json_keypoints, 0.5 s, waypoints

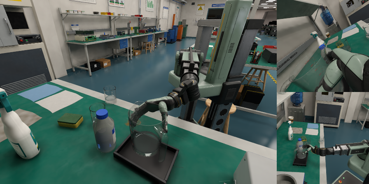R 530 512 931, 57 73 -38, 79 -62 0, 96, tips 14 -14 122, 20 107 122, 3 103 126, -13 101 122. Camera 651 840 1242, -23 -85 -47, -97 26 1
{"arm": {"points": [461.0, 424.7, 976.6, 483.9, 548.0, 931.5, 575.1, 476.3, 931.0], "thumb": [14.4, -14.0, 122.1], "index": [20.5, 106.7, 121.7], "middle": [3.3, 102.8, 125.9], "ring": [-13.0, 100.8, 122.5]}}

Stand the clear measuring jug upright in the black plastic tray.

{"arm": {"points": [458.6, 428.5, 966.7, 484.7, 549.9, 922.7, 570.2, 482.7, 922.4], "thumb": [11.9, 18.1, 125.1], "index": [19.5, 93.7, 125.7], "middle": [5.4, 70.6, 123.6], "ring": [-11.8, 89.3, 123.9]}}
